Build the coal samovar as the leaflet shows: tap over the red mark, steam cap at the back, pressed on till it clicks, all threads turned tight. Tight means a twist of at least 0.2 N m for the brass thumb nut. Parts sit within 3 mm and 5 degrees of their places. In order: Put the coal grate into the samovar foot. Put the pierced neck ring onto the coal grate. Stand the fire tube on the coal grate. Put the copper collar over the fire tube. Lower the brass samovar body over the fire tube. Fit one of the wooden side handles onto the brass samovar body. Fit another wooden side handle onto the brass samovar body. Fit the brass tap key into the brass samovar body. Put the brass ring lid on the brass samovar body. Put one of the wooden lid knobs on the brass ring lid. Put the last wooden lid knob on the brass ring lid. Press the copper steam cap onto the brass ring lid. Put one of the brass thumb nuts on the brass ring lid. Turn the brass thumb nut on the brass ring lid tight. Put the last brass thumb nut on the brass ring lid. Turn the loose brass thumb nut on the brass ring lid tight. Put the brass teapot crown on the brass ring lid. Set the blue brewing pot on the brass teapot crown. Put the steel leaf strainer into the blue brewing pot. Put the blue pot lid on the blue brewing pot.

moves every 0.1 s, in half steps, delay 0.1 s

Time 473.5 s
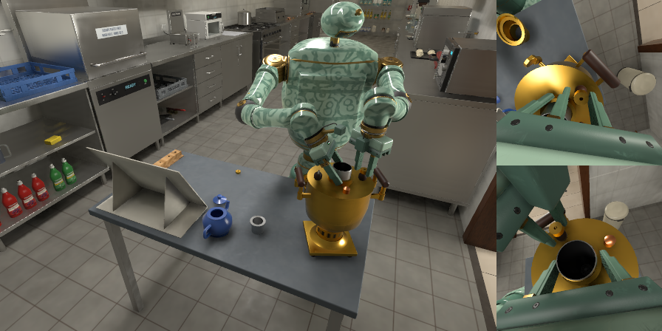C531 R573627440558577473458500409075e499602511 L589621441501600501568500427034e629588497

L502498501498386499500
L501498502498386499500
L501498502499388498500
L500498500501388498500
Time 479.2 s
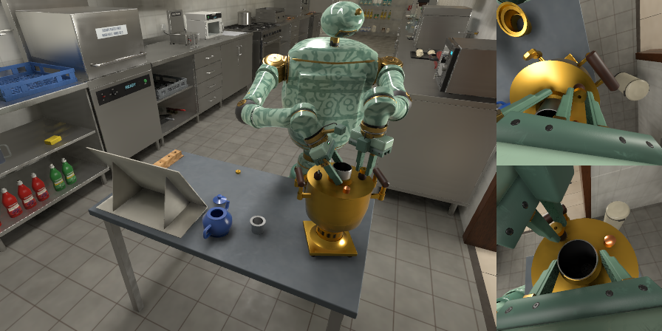C531 R573627441558577474459500409075e499602511 L589621440501600499543499410023e629588497

L499502504504544501500
hold
hold
hold
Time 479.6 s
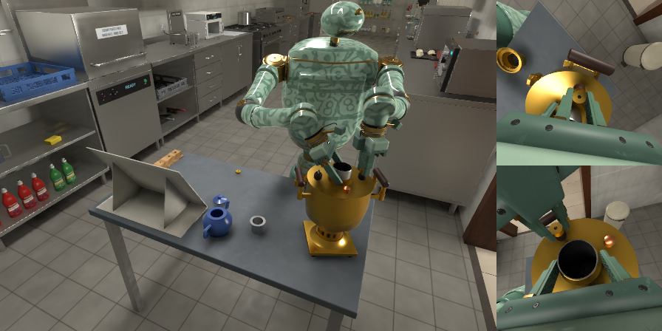C531 R573627441558577474459500409075e499602511 L589621440501600499514499401023e628589497

L499502504502498501511
hold
hold
hold
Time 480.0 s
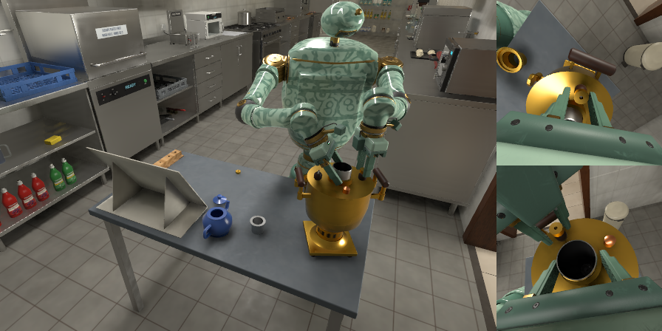C531 R573627440558577473458500409075e499602511 L589622441501600500515500401034e628589497

L501498502500474500500
L501498502500430500500
L502498501498398499500
L502498501499388498500
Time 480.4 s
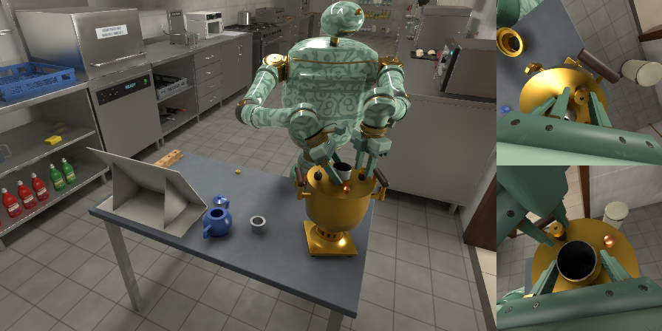C531 R573627440558577473458500409075e499602511 L589622441501600500556500417034e629588497

L499500502499386498500
L499500502499386498500
L499498502498386499500
L499498502498388499500
